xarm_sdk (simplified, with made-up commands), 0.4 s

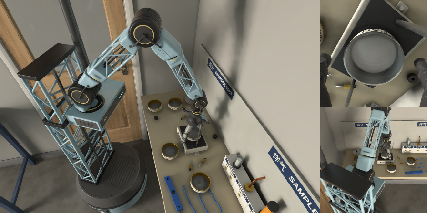R 655 119 95, 0 -1 -100, 48 88 -1, 152, tips 0 -89 176, 30 124 158, 0 86 178, -30 124 158. Base. Camera 689 -664 1093, -21 67 -71, 96 28 -2
arm.set_servo_cartesian([655.4, 118.5, 94.9, -179.6, 0.0, 151.0])
arm.set_gripper_position(846)
arm.move_thumb(0.0, -88.8, 176.3)
arm.move_index(30.3, 123.8, 157.6)
arm.move_middle(0.0, 86.0, 178.5)
arm.move_ring(-30.3, 123.9, 157.8)
base.move(0.0, 0.0, 0.0)

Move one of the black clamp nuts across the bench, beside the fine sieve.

arm.set_servo_cartesian([655.4, 118.2, 186.2, -179.7, 0.1, 151.3])
arm.set_gripper_position(685)
arm.move_thumb(0.0, -74.8, 175.5)
arm.move_index(30.3, 125.2, 157.3)
arm.move_middle(0.0, 68.7, 177.6)
arm.move_ring(-30.3, 124.9, 156.8)
base.move(0.1, 0.0, 0.0)
